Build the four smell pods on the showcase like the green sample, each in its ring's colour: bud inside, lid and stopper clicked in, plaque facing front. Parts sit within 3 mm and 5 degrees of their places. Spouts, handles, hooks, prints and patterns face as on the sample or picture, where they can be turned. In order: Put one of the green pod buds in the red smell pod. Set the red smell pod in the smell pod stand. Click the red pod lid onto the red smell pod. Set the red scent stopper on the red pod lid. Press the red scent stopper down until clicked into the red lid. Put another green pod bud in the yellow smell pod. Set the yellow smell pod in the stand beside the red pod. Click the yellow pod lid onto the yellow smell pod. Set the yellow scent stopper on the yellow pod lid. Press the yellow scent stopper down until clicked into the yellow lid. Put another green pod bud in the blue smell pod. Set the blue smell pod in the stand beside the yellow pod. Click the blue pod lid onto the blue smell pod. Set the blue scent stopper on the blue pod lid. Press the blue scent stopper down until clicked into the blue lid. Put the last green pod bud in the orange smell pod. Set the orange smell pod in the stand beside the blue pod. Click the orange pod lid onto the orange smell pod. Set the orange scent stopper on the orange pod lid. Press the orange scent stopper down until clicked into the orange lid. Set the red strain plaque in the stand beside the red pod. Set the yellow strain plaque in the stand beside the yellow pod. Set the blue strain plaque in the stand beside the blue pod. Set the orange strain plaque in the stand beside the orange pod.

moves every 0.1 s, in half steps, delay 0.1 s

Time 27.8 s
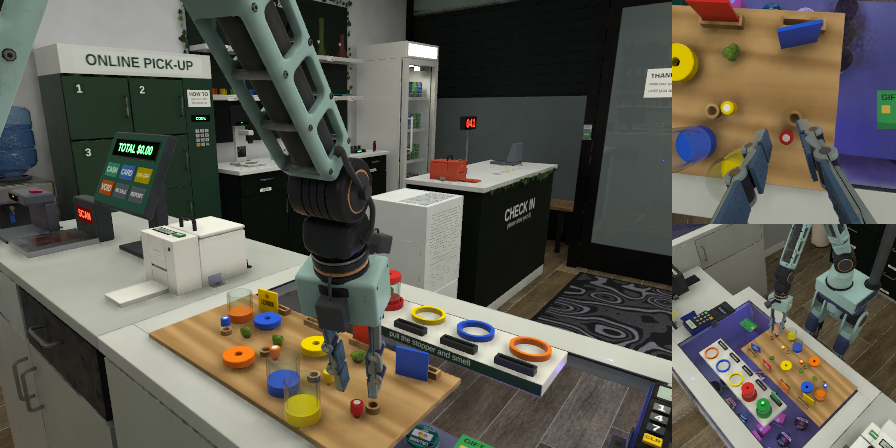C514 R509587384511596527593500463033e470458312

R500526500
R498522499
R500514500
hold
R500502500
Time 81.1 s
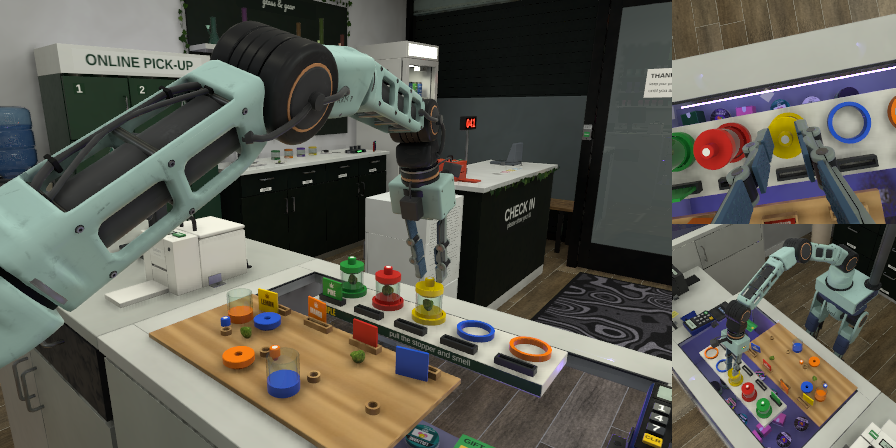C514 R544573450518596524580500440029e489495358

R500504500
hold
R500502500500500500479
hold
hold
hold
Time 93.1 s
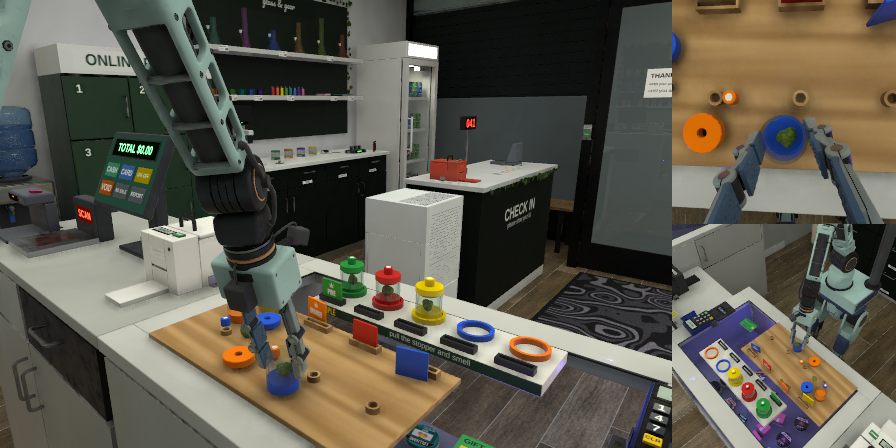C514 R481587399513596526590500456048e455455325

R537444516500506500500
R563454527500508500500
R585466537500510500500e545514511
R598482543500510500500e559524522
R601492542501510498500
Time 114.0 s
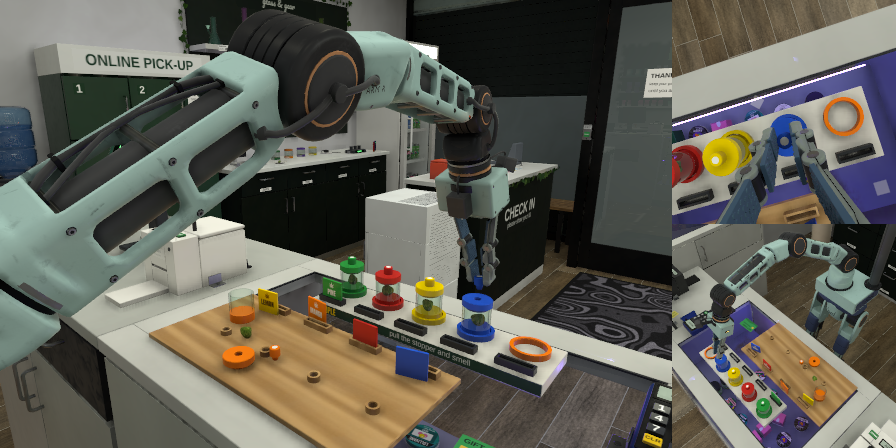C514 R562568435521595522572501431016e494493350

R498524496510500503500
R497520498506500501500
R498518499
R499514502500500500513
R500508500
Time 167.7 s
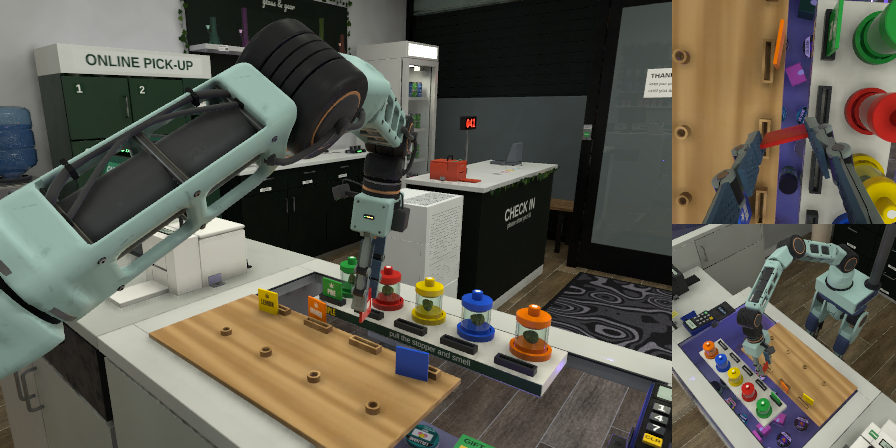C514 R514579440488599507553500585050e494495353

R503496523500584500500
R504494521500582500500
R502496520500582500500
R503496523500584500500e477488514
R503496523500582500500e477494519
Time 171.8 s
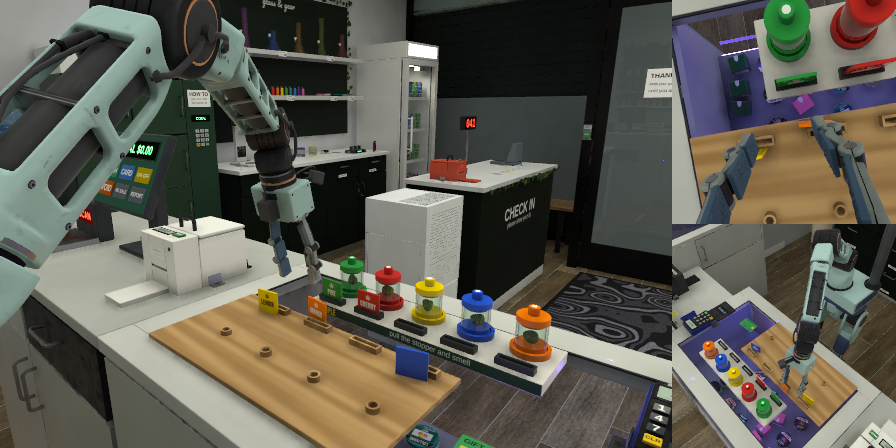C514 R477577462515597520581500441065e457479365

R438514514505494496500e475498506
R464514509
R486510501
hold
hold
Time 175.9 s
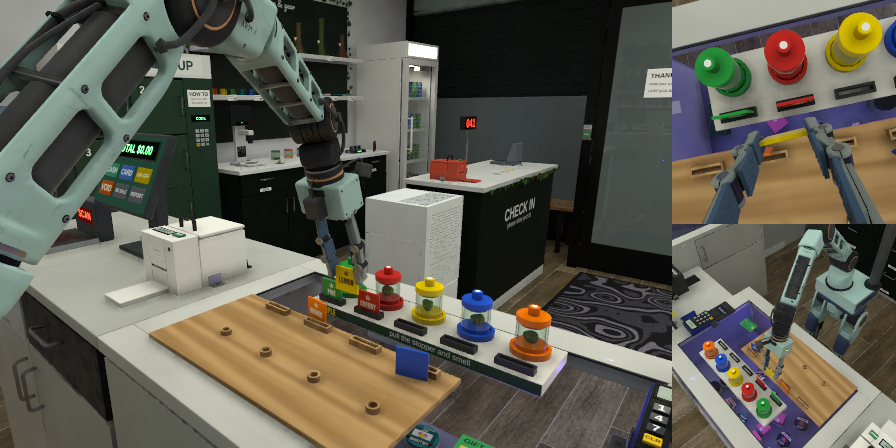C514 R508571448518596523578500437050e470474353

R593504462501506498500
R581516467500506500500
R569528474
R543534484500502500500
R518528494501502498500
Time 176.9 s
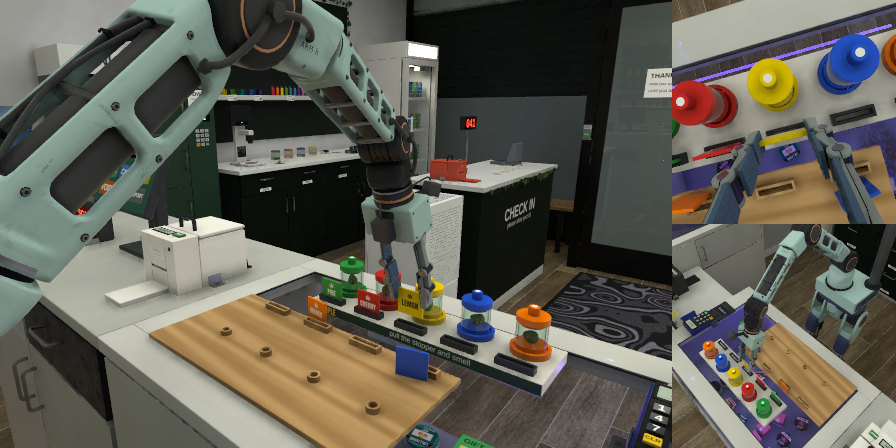C514 R533578438520595522575500433050e481479350

R501524498
R501528498
R500522500
R497520501
R499518502
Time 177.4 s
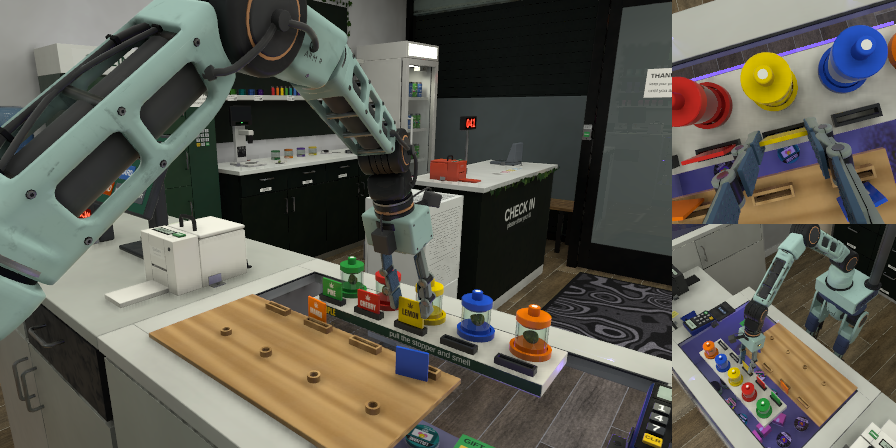C514 R534584437520595522575500434050e482481351

R500510500
hold
hold
R500500500500500500515
hold
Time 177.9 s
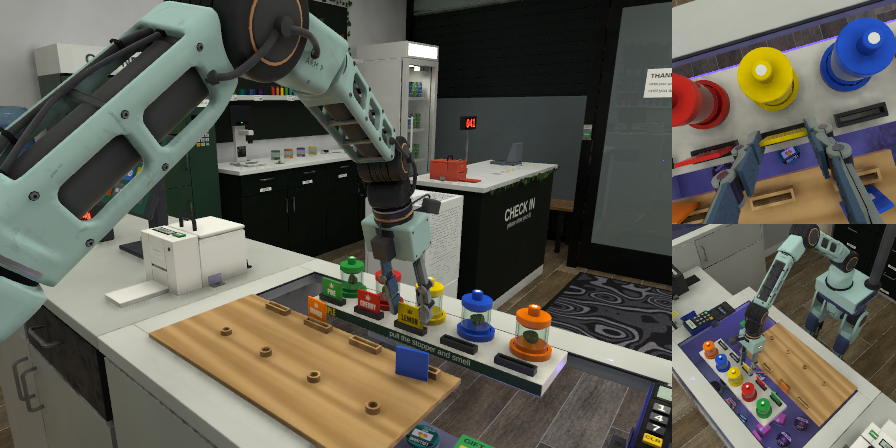C514 R534586438520595522575500434050e482482351

hold
hold
hold
hold
R500492500
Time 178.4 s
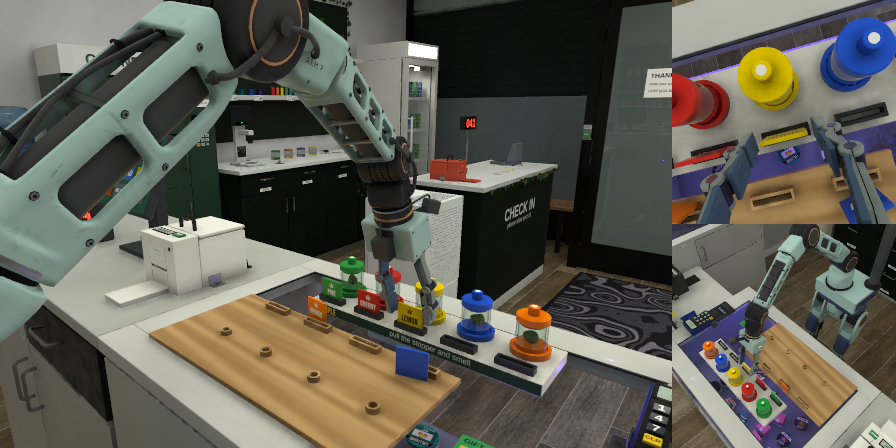C514 R534586438520595522575500434065e482482351

R500476500
R499462497500504500500
R500458493499512502500
R499466486499532502500
R500478477498560503500
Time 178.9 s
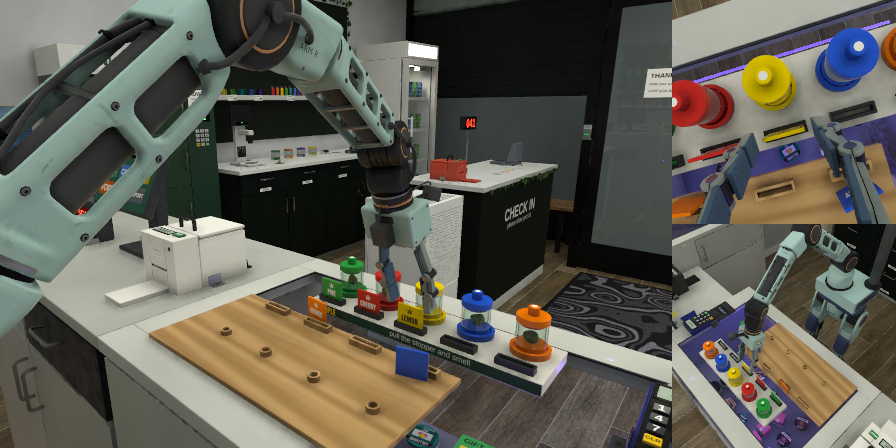C514 R534578437521596521570500429065e479478350

R498488473498580503500
R499492471498584503500e473504526
R499496467498582503500
R500500465498584503500
R498500468501584503500
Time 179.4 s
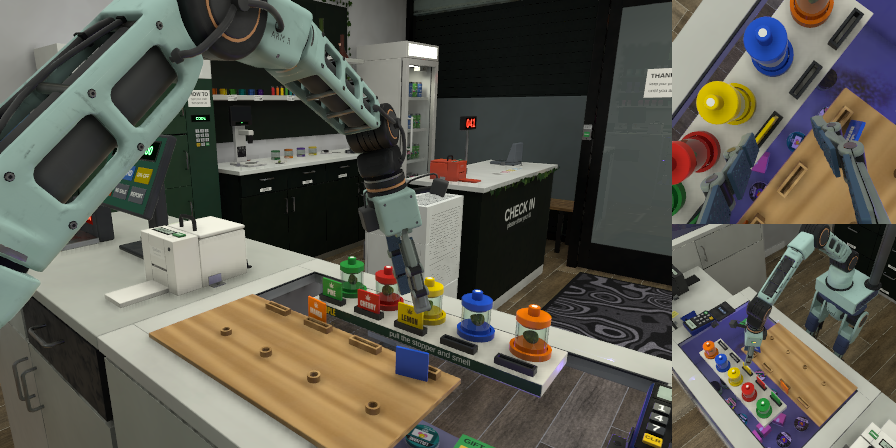C514 R533575428525597502504501400065e472479357

R496502467501584503500
R497504466500584504500
R496504467502586504500
R495506469503584502500
R496504467503584502500
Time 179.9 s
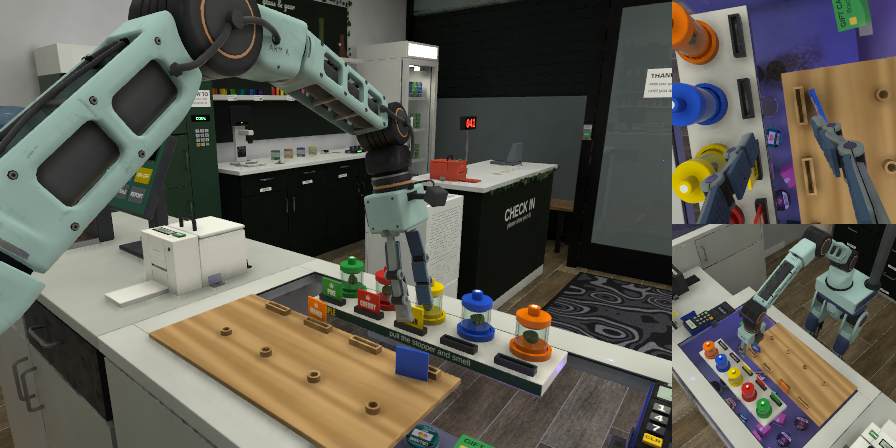C514 R532576420516598486431501427065e471483362

R498504468503584502500
R498506468503584502500
R495508469502584501500
R495508469503582499500e511496490
R496510472503580499500
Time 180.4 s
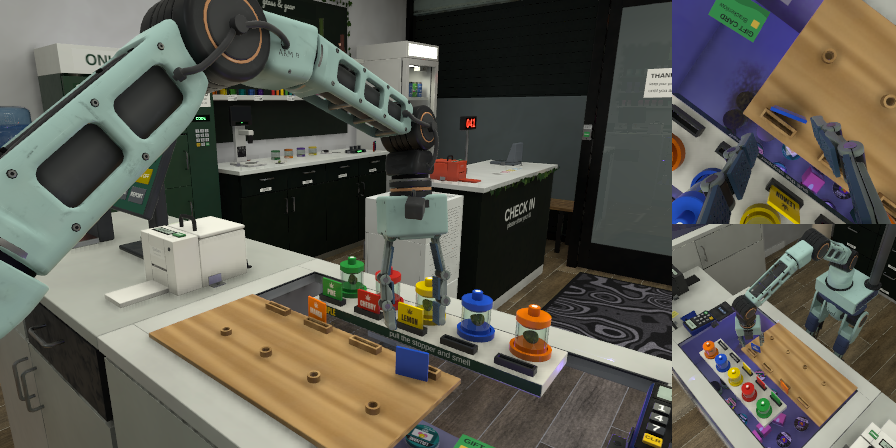C514 R531577411501598482400501498065e473484361

R497512477503574499500
R497512486503554499500
R499506495501524498500
R501500498500506500500
R500500500500500500500
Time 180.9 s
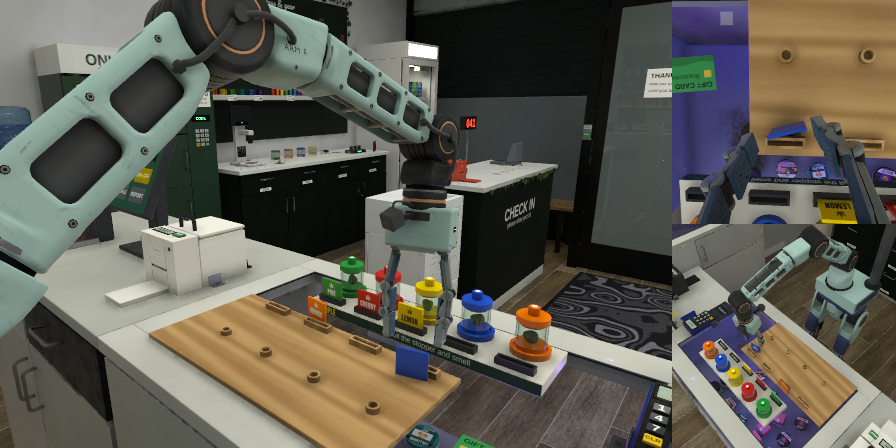C514 R530579407494599486410501544065e474483360

hold
hold
R499510502
R498524503
R498536503
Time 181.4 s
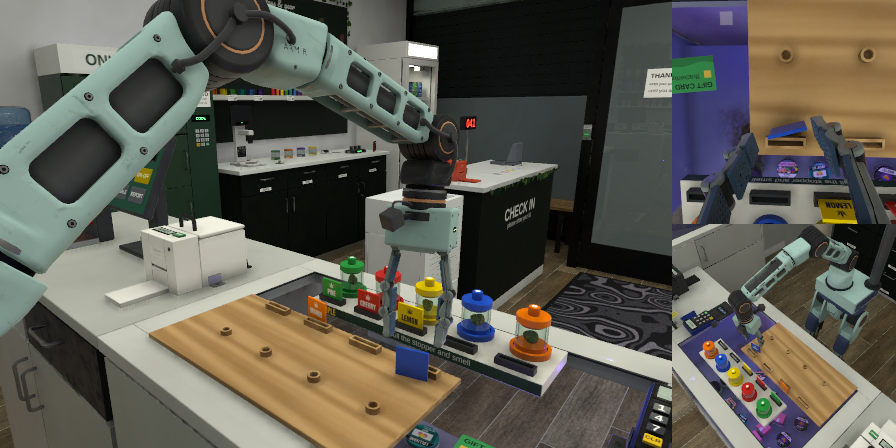C514 R530580407494599486410501544065e474483360

R499540502
R500534500502500501500
R500522500
R500510500
hold
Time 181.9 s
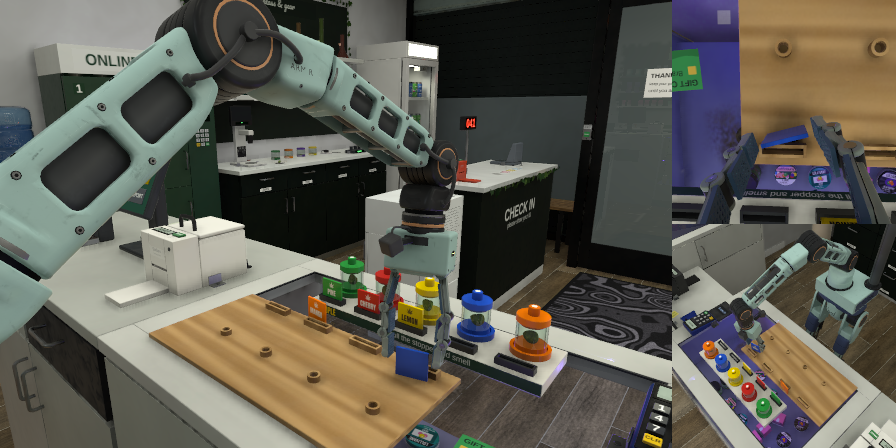C514 R530589408493599486410500544065e475487362

hold
R500500500500500500480
hold
hold
hold
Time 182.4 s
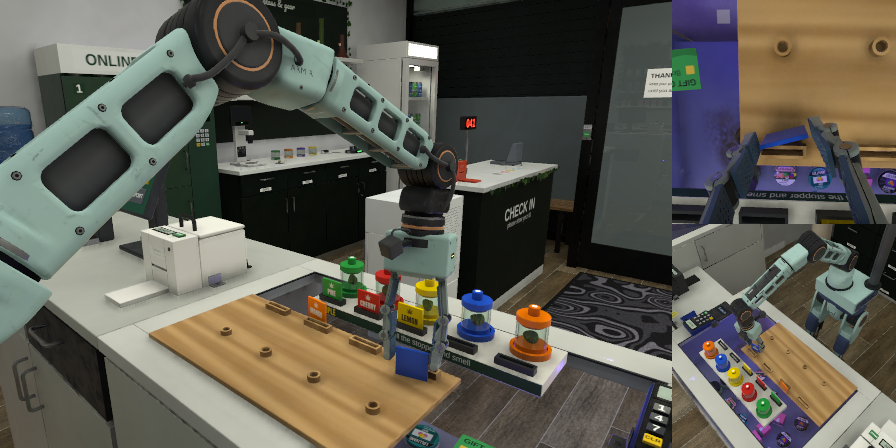C514 R530589408493599486410500544051e475487362

hold
hold
R500500500500500500494
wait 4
R500488500
R502476501500498500500
R505468503500492500500
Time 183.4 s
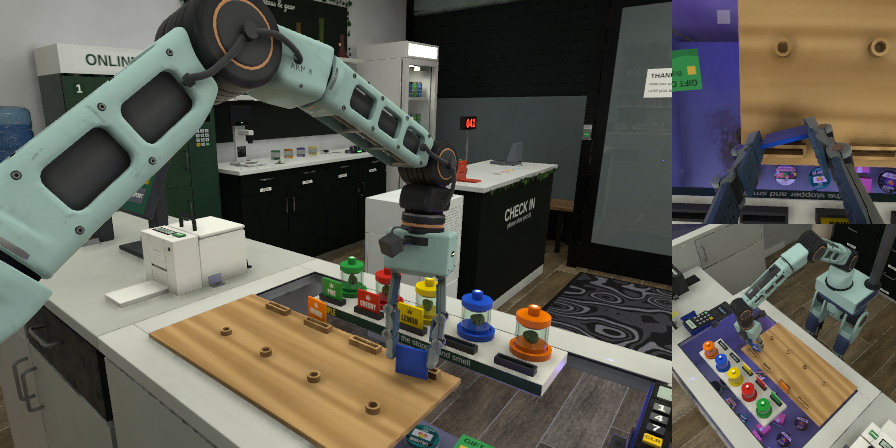C514 R530587408493599486410500543050e475486362

R509472505500480500500
R513476510500452500500
R519482511500428500500
R521486512500420500500
R522490513500418500500
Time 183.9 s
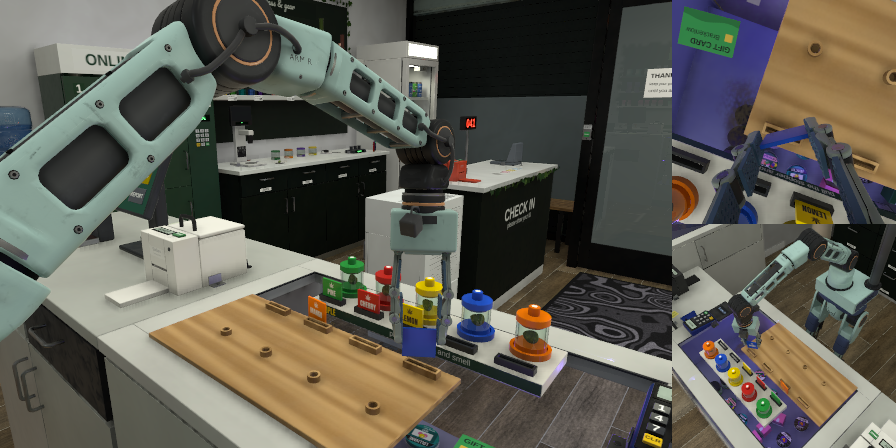C514 R534581410501599485400500496050e475485361

R521492515500416500500
R521492515500416500500
R521494515500416500500
R522494513500416500500
R523496516500416500500
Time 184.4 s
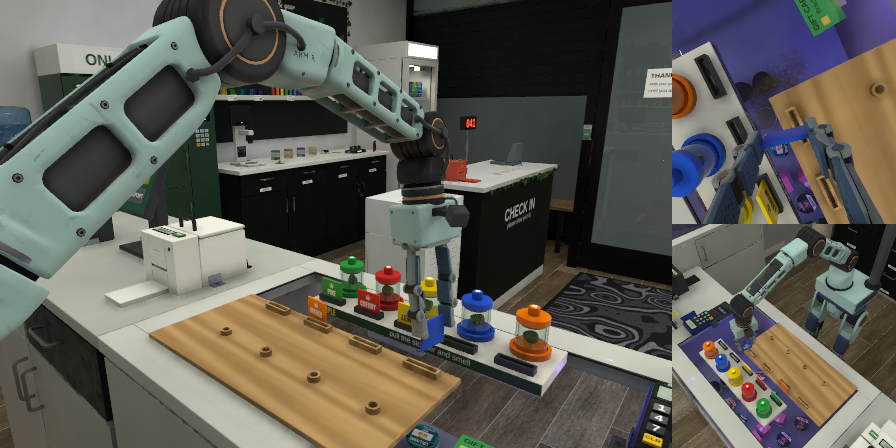C514 R540579414512599489433500426050e477483358

R523496516502418501500
R521496515502416501500
R521496515500416500500
R521496515500416500500e530502474
R522496518500416500500
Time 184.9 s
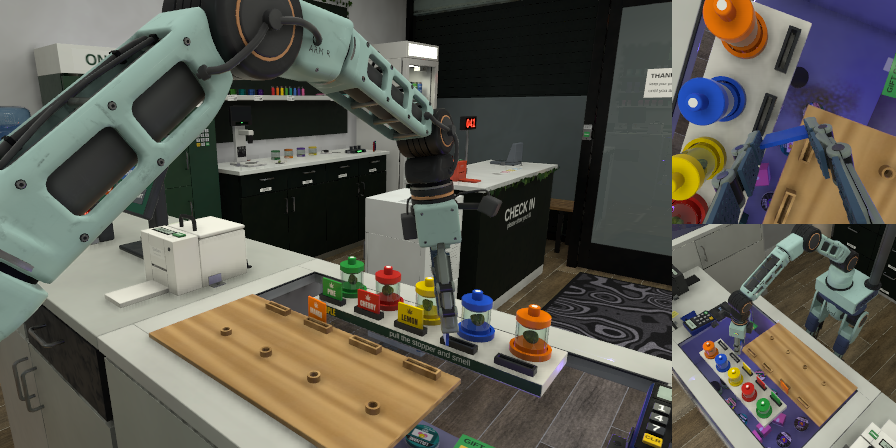C514 R546578418516599501504500400050e482483352

R523496516500416500500
R520498517502418501500
R520502514502420501500
R517504510500432500500
R508502507500460500500
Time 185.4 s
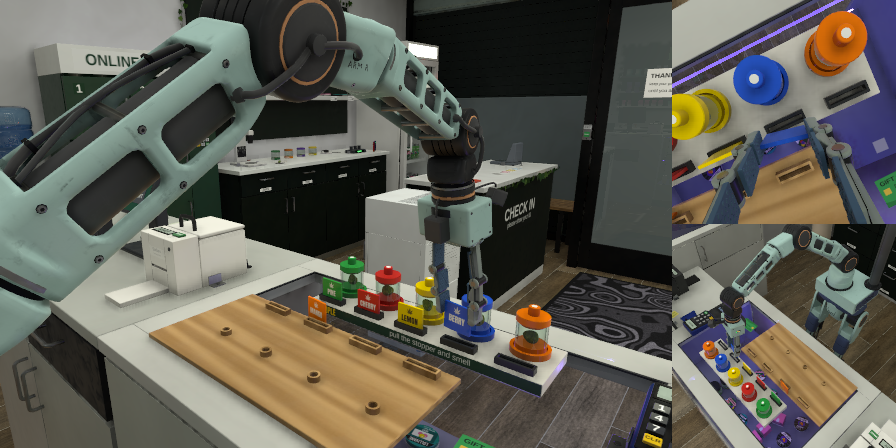C514 R552578422511599511571500429050e491487347

R502500504
R500500500500498500500
hold
hold
R500512500
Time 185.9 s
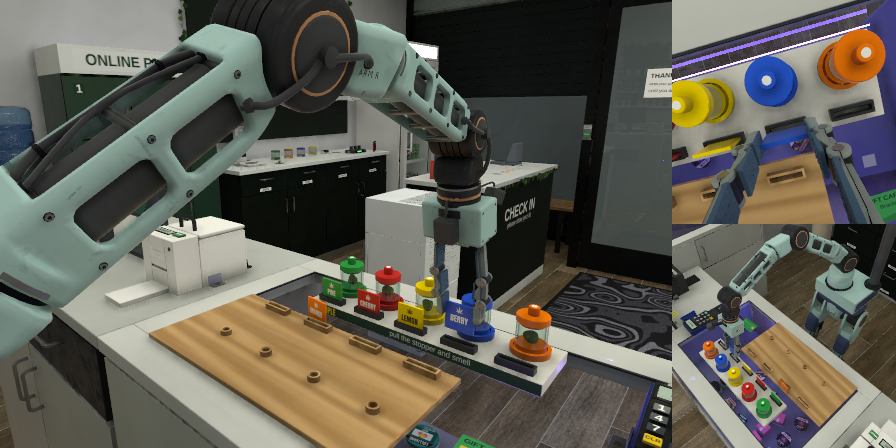C514 R552578423510599512575500434050e492488347

R500524500
R500530500
R500524500
R500518500
R500516500
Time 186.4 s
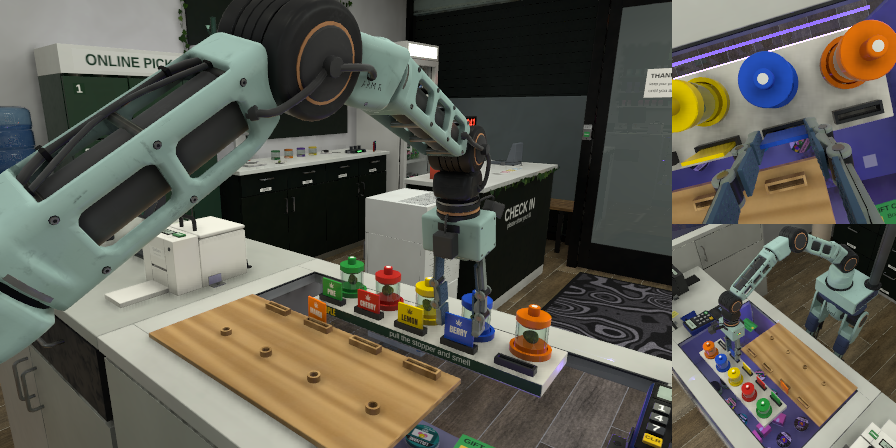C514 R552584423510599512575500434050e493489347

R501510498
hold
R500500500
hold
R500500500500498500515
R500500500
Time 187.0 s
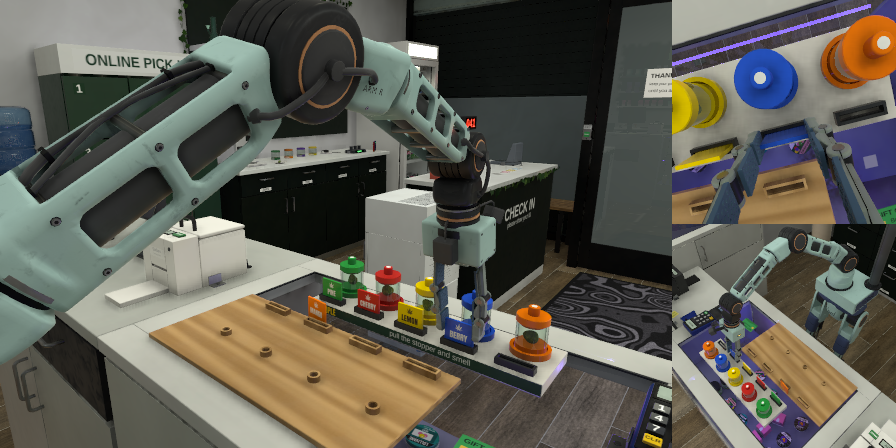C514 R552586423510599512575500434051e494490348

hold
hold
R500498500
R500484500
R499470502
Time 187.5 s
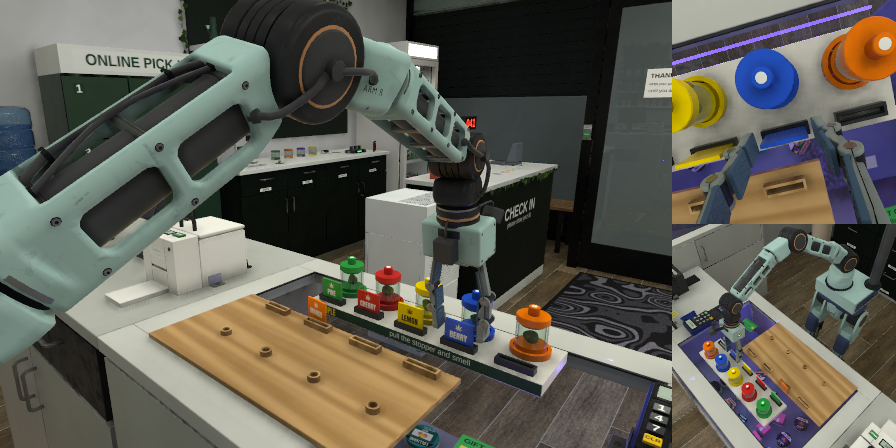C514 R552585423510599512575500434065e493489347

R490458505501502498500
R477454512
R450464526501502498500
R425480539502504497500
R413494543503504495500
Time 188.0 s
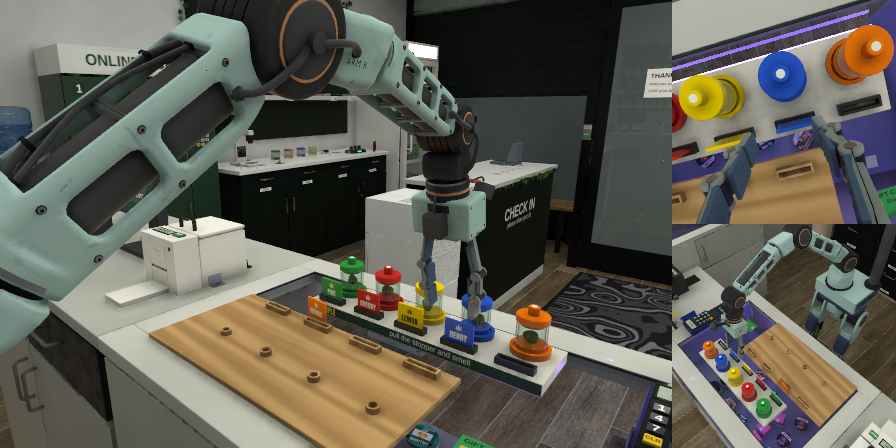C514 R546575425511599513575500433065e489484347

R409498546505504496500
R412502545504506498500e461480514
R412506545504506498500e462486517
R412506545505504496500e458488519
R408506547505504496500e453490523
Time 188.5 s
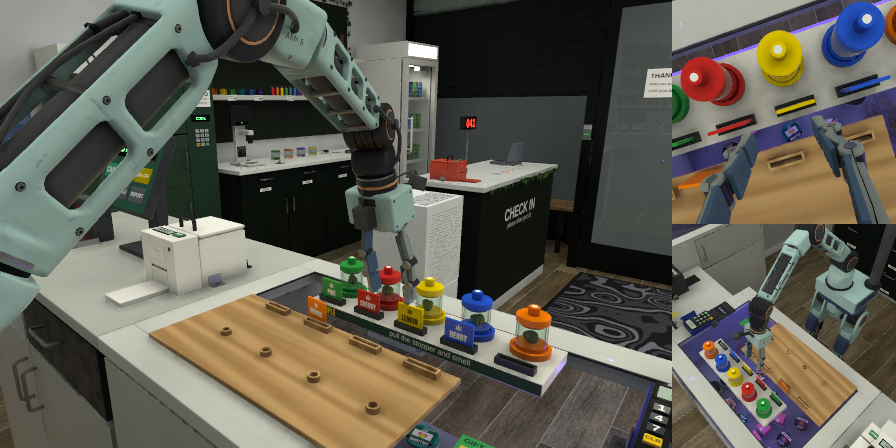C514 R520576439516597516571500429065e474477352

R410506544504504498500e457494525
R412508545504504498500e456496527
R419510542503504495500e458500526
R429510537503504495500
R450514526
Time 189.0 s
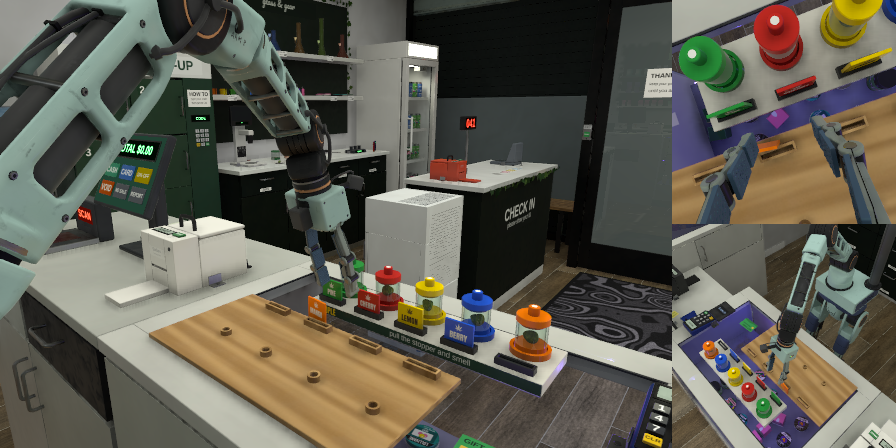C514 R496578451521596519568499427065e462476359

R472514516503502499500
R489508507
hold
hold
hold
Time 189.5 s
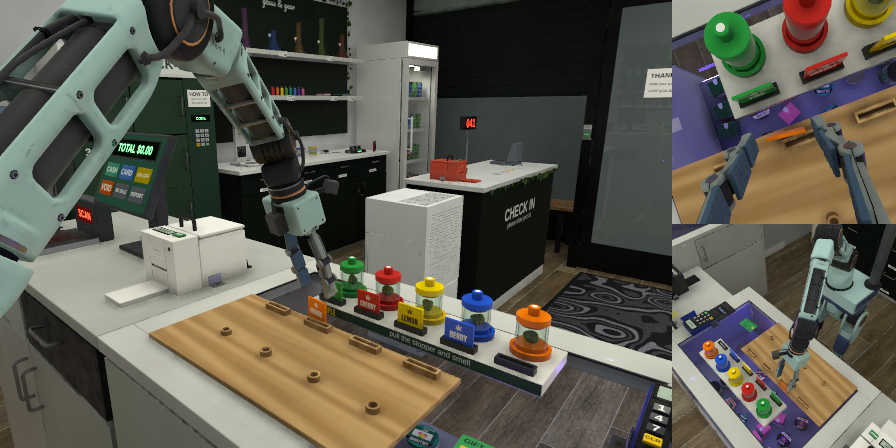C514 R491580454522596520567500426065e460477361

R498512499
R498524499
R498536499
R500540500499502502500
R499534502
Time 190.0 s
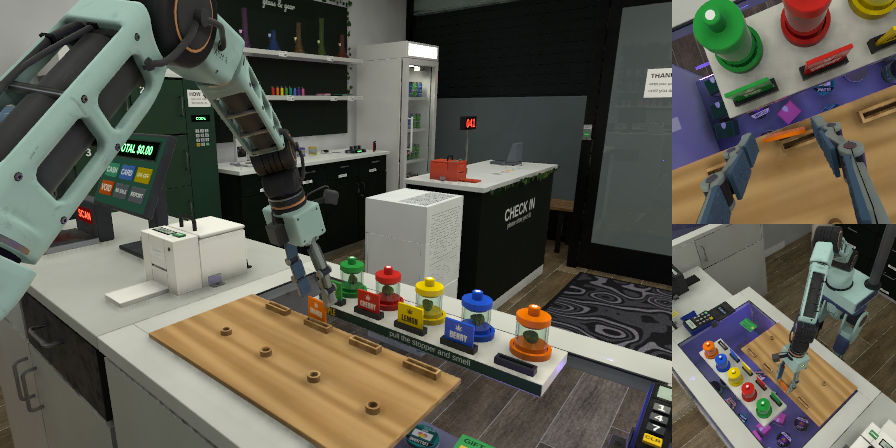C514 R490587454522596519566500425065e461479363

R499522502
R500510500
hold
hold
R500500500500500500480
hold
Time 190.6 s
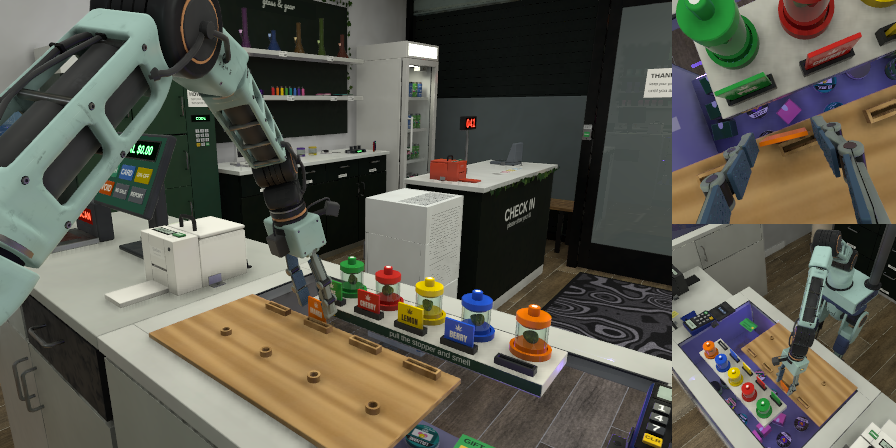C514 R491590454522596519566500425065e461480365

hold
hold
hold
hold
R500500500500500500494
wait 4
R500488500
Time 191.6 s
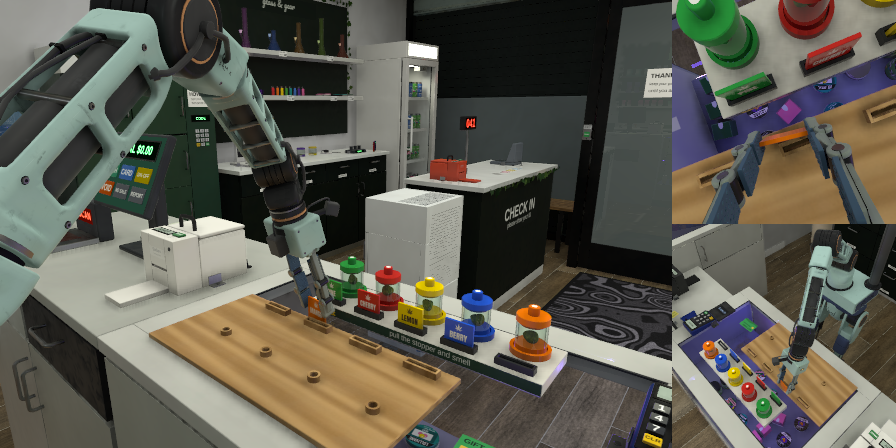C514 R490590454522596519566500425050e461480365

R501474498
R508460495
R519456488
R543456475500498500500
R569460460500496500500
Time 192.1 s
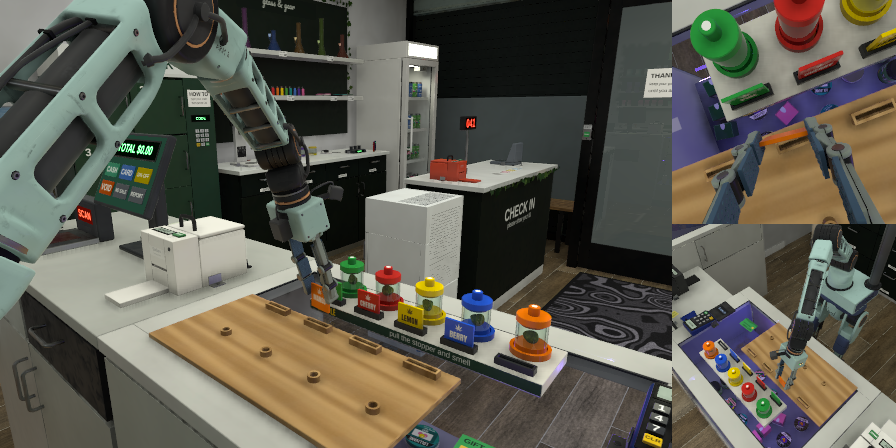C514 R493581452522596519566500425050e461477361

R585470448500496500500
R589482446500496500500
R589488446500496500500
R591492445
R592492444500496500500
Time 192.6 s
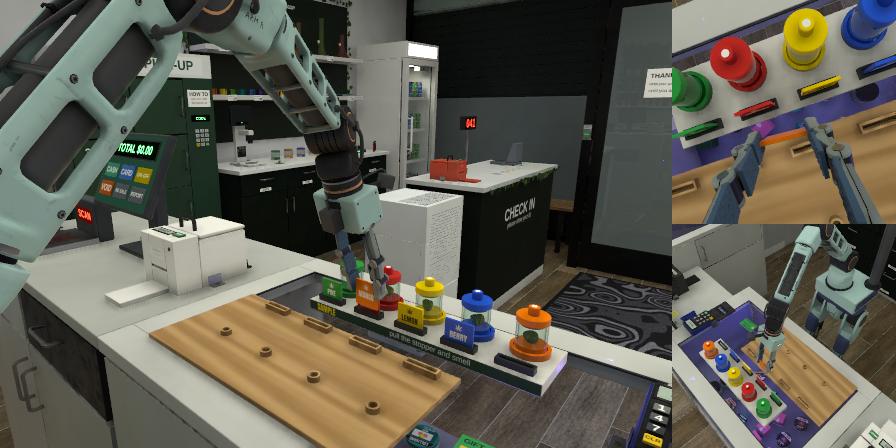C514 R519574436521596520569500428050e472472348

R589490446
R591490445498496499500
R590490447498496499500
R593492446e545512464
R591492445501496498500e545514464
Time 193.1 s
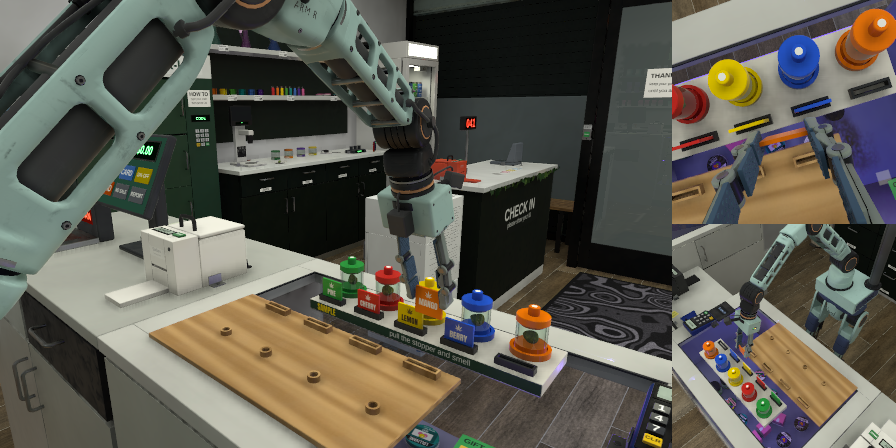C514 R542572423520596521572500430050e480473342

R591494445
R590500447500496500500
R581514451500496500500
R569526460
R543530475501498498500
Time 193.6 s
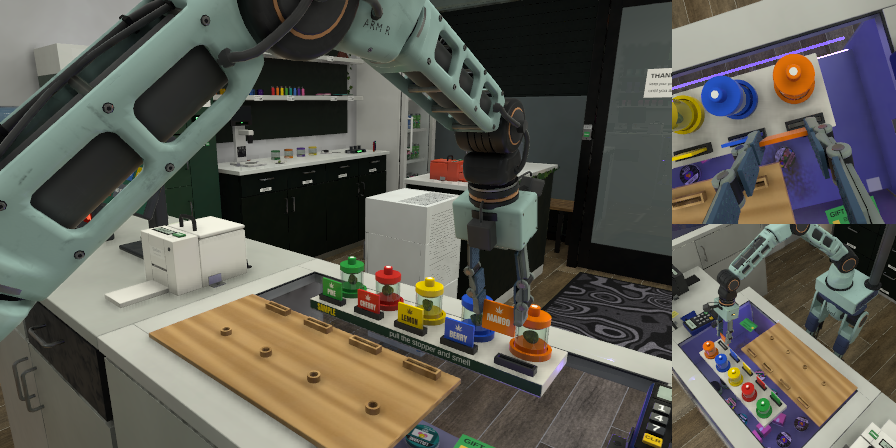C514 R565573409519596522574500433050e492479334

R519528488
R505518496
R500506500
hold
hold
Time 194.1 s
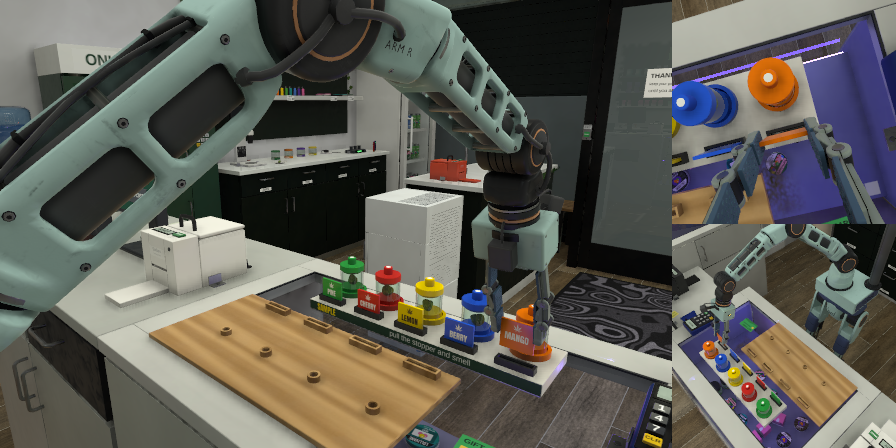C514 R569578407520595522575500434050e496482333

R500512500
R501524498
R501528498
R501524498
R498522499
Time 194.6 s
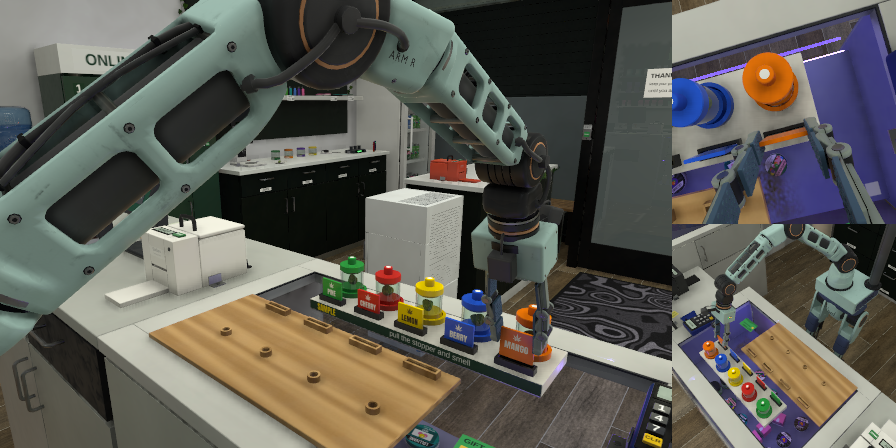C514 R570583406520595522575500434050e497484333

R497518501
R500510500
R500502500
hold
hold
R500500500500500500515
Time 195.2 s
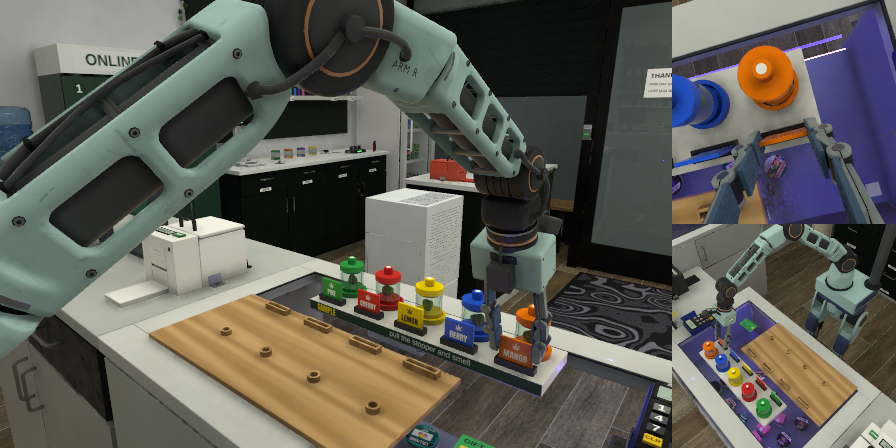C514 R569586406520595522575500434050e498485334

hold
hold
hold
hold
hold
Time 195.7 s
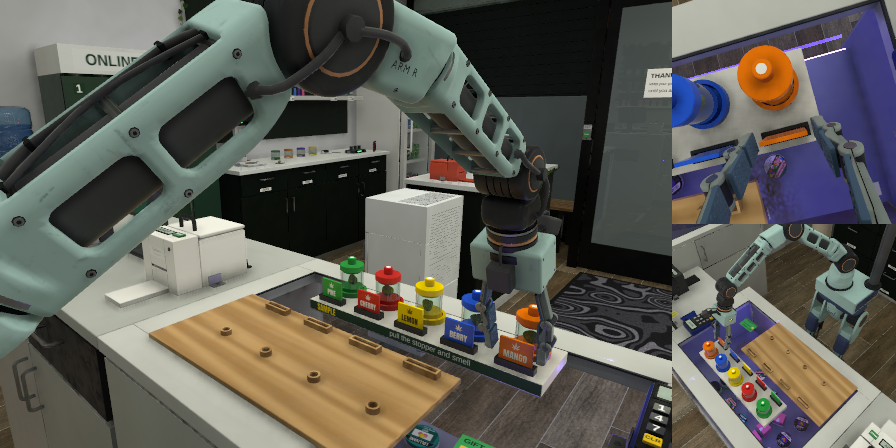C514 R569586406520595522575500434065e498485334

R500494500
R500482500
R498462499
R498444496
R491432488
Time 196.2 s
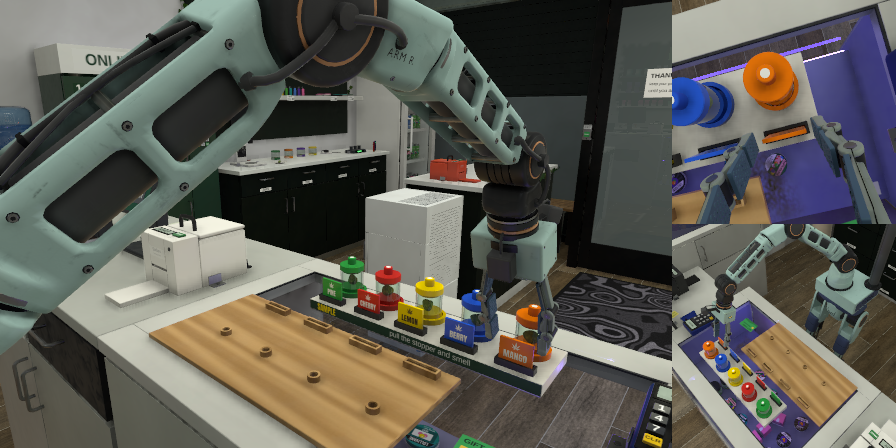C514 R569578406520595522575500434065e496482332

R477426472
R460432455
R446446442
R444462438
R446470439
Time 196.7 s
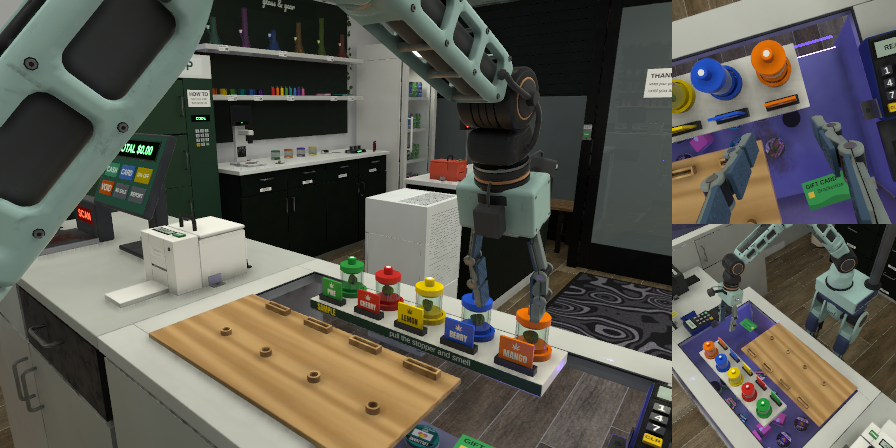C514 R558562394520595523575500434065e483467322

R456476450
R471484466
R485494482
hold
R498500499
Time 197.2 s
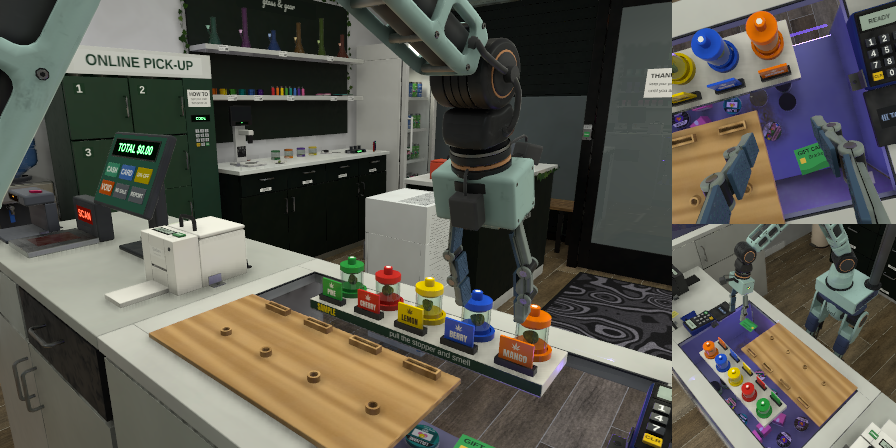C514 R551558386520595523575500434065e474461316

hold
hold
hold
hold
hold
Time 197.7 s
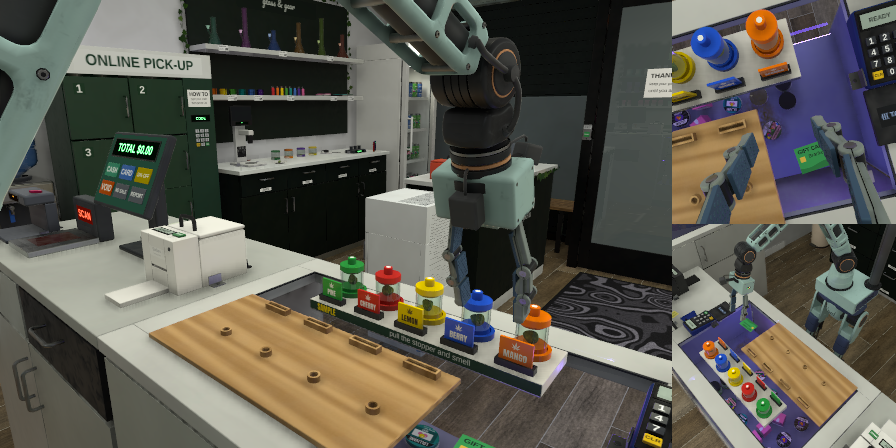C514 R551558386520595522575500434065e475461316

hold
hold
hold
hold
hold
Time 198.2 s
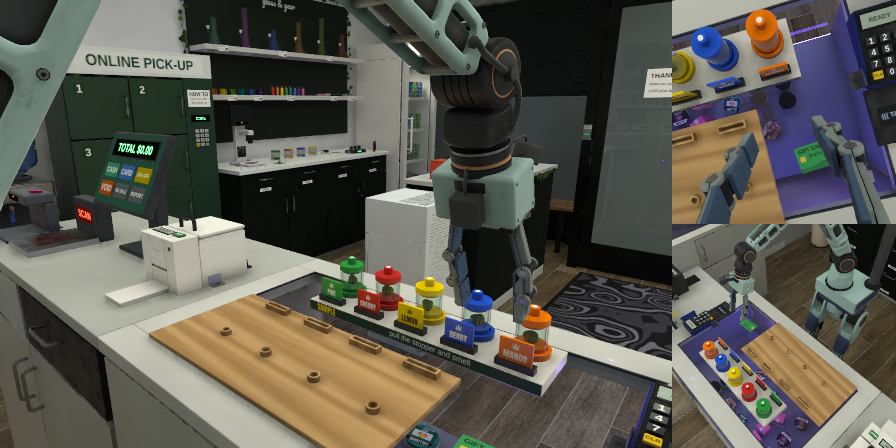C514 R551558386520595522575500434065e475461316

done
